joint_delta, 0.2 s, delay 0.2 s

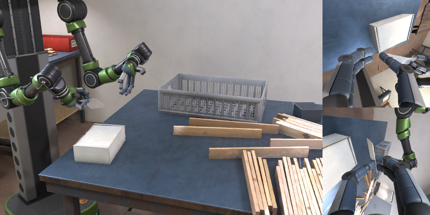R joints -7 15 107 32 -113 -96, 490 9 227, -28 88 -39, -37 27 89, 0, tips 0 -8 145, 12 5 146, -12 6 146. L joints 21 12 113 75 -108 126, 508 206 225, 7 -46 -89, 28 -84 46, 13, tips 0 16 146, 12 -15 147, -12 -15 147. Torso joints 639. Base. Camera 1776 -771 717, -67 66 -34, 70 71 -1

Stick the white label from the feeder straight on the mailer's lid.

R499500500499500501500t500505498i500494497m500494498 L501500500501500499499t500500500i500500500m500501500 B516439483
